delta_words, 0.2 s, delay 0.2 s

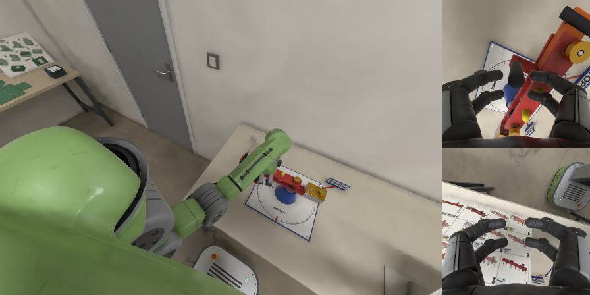R 650 613 -246, 0 100 0, -97 0 23, 28, tips 18 -22 130, 18 22 130, -18 22 130, -18 -22 130. L 193 683 358, 0 100 0, 15 0 99, 40, tips 18 28 130, 18 -28 130, -18 -28 130, -18 28 130. Base. Camera 854, 0 79 61, 100 0 0

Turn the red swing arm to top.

R right 0 open 1t500500500i500501500m500500500r500500500 L right 0 close 11t500495500i500506500m500507500r500493500 B500500500
